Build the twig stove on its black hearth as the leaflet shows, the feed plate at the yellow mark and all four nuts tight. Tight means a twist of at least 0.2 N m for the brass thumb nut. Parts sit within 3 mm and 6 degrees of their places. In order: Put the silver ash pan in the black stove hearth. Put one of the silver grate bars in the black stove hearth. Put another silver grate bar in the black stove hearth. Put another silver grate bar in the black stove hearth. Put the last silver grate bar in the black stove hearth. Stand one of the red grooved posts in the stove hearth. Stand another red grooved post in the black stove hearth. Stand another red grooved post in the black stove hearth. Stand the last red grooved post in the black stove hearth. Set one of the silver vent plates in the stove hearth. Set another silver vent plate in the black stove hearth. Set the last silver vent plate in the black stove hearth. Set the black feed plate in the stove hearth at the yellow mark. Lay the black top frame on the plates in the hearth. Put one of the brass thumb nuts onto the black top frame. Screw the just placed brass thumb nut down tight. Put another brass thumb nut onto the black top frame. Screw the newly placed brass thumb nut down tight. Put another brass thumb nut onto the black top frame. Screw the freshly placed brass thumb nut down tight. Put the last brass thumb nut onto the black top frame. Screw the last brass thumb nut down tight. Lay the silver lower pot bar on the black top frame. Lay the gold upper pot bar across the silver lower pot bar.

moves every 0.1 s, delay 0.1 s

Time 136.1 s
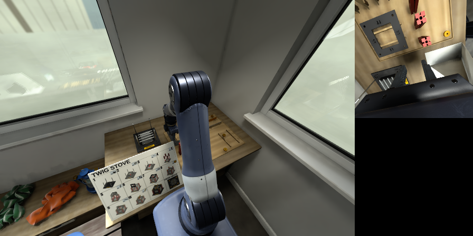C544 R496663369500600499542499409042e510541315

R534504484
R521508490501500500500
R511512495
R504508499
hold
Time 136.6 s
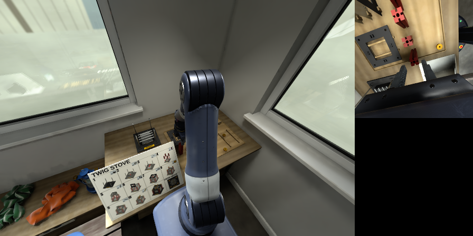C544 R506667364500600500543500410042e515540314

hold
hold
hold
hold
R500500499
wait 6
R501506499500499500500
R501513499500498500500
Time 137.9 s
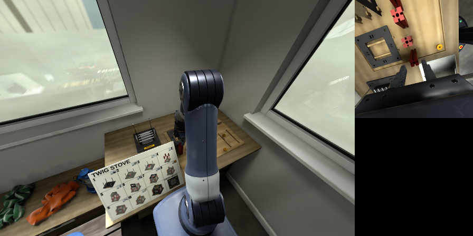C544 R506668364500600500543500410042e515540315

R501519499
R500521500
R500520500
R500515500
R501509499
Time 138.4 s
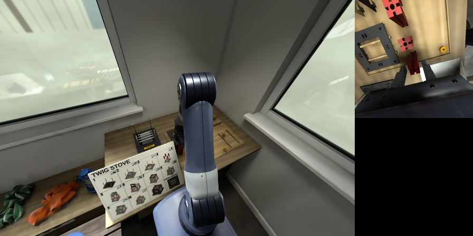C544 R506679364500600500544499410042e513545323

hold
hold
R500499500500500500460
R500499500500500500460
R500500500500500500462
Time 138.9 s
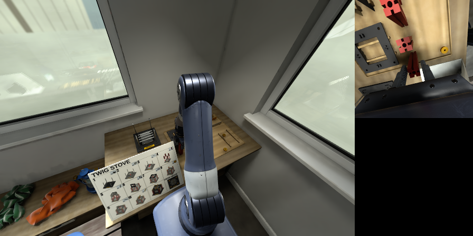C544 R506679364500600500544500410029e513546324

hold
hold
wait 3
R500492499
R500483499
R498469501
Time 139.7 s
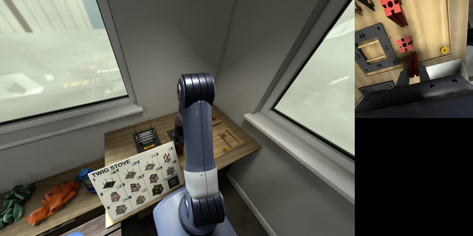C544 R506677364500600500544500410024e514544321

R494459503
R484456507
R475461512
R466467517500501500500
R463474519
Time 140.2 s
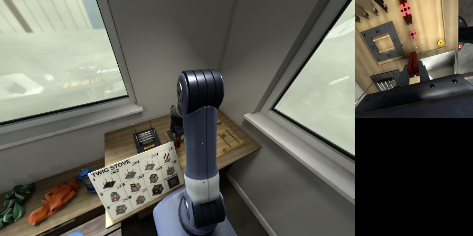C544 R498657369501600500544500410024e512538310

R460476521
R460477521
R460477520500501501500
R461477520
R461477520
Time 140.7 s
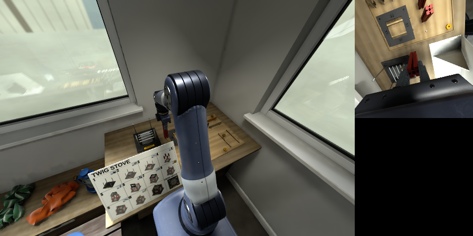C544 R476644380501600499543499410024e503541314

R461478520
R467482517500501500500
R475490513
R486501507
R494509503
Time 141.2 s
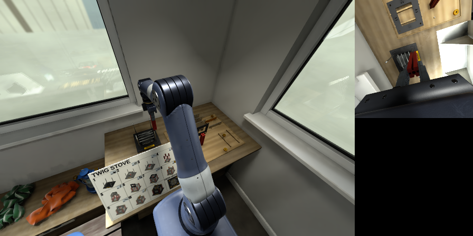C544 R458636389501600499542499409024e496547320

R499507500
R501502499
hold
hold
hold
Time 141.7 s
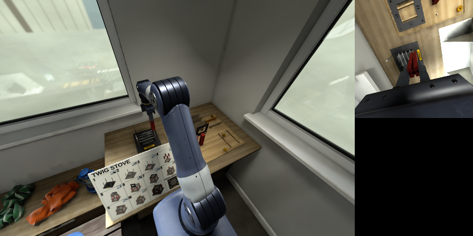C544 R457639390501600499542499409024e495548321

hold
R502498499
hold
hold
hold
hold
hold
R501499499
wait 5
R502501500
R503503501501500501500
R502504500
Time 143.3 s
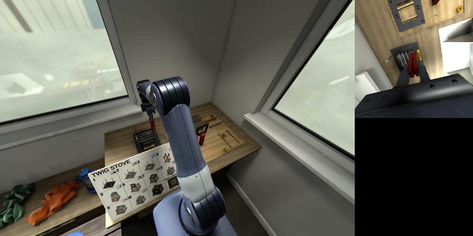C544 R458639390500600500542499409024e496548321

R501504499
R501504499
R501503500
hold
hold
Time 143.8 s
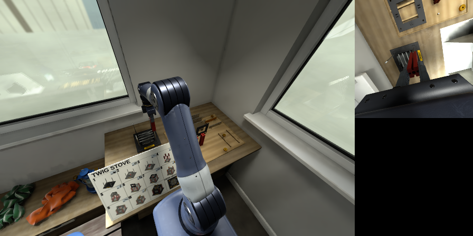C544 R458642390500600500542500409024e495548321

hold
R501506499
R501514499
R501525499
R501533499
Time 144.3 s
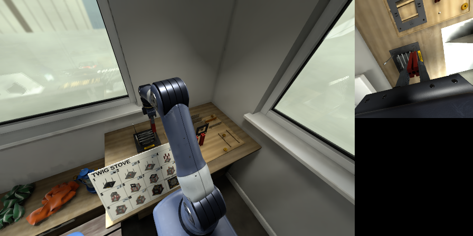C544 R458649390500600500542500409024e494550323

R501536499
R501537499
R501537499
R501537499
R501533499
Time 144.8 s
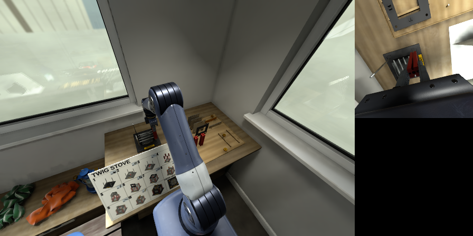C544 R458670390500600500542500409024e490558330

R501526499
R501517499
R501509499
hold
R501501499
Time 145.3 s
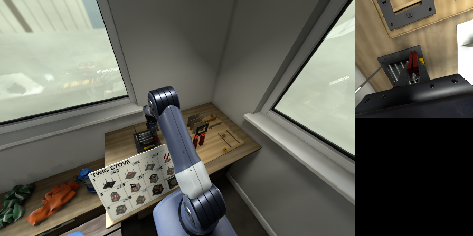C544 R458678390500600500542500409024e489562334

hold
hold
R502501499500500500512
hold
R501500499
hold
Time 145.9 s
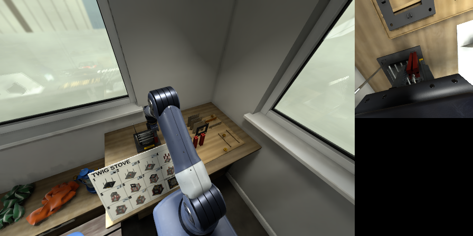C544 R458679390500600500542500409036e489563334

hold
hold
R501492500
R501482499
R501469499
R504461498
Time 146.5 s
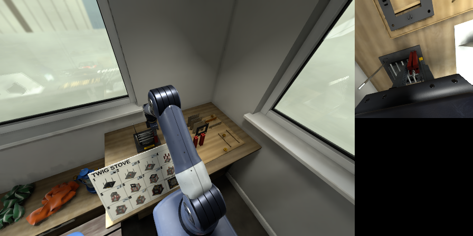C544 R458671390500600500542500409036e490559331

R514462495
R525470492500500500506
R537484489
R544499486
R547506485499499500500
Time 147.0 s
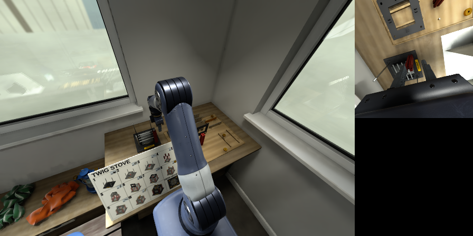C544 R473659385500600500542501409042e500548323

R548507485
R548508485
R548508485
R548508485500499499500
R548508485
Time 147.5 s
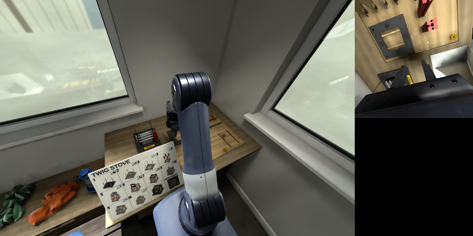C544 R499664377500600500543500410042e512543320

R547507485
R544507486
R533505489
R521503494
R510501497
